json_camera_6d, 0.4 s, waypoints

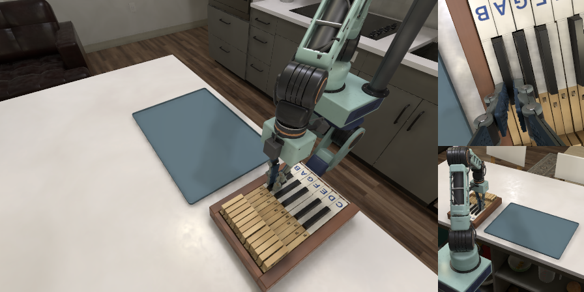R 146 92 590, 1 70 71, 56 59 -59, 10. Base. Camera 562, -1 -69 -72
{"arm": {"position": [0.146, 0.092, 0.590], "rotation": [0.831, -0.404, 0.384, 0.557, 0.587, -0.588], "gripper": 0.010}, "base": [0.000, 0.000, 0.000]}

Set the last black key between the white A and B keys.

{"arm": {"position": [0.146, 0.092, 0.591], "rotation": [0.830, -0.402, 0.385, 0.557, 0.587, -0.587], "gripper": 0.020}, "base": [0.000, 0.000, 0.000]}
